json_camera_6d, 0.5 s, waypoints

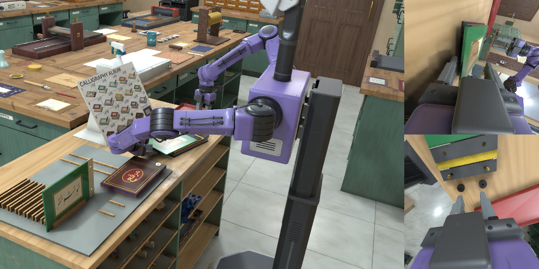R 3 -89 1831, -12 91 39, -76 -34 55, 39. L -198 40 1633, 57 3 82, 30 -94 -17, 65. Base. Camera 1614, 8 -90 -44
{"right": {"position": [0.003, -0.089, 1.831], "rotation": [-0.634, 0.237, -0.737, -0.765, -0.337, 0.550], "gripper": 0.039}, "left": {"position": [-0.198, 0.040, 1.633], "rotation": [-0.765, -0.339, 0.548, 0.296, -0.940, -0.169], "gripper": 0.065}, "base": [0.000, 0.000, 0.000]}

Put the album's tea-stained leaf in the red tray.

{"right": {"position": [0.003, -0.089, 1.831], "rotation": [-0.634, 0.237, -0.737, -0.765, -0.337, 0.550], "gripper": 0.039}, "left": {"position": [-0.186, 0.035, 1.642], "rotation": [-0.764, -0.340, 0.548, 0.297, -0.940, -0.168], "gripper": 0.065}, "base": [0.000, 0.000, 0.000]}
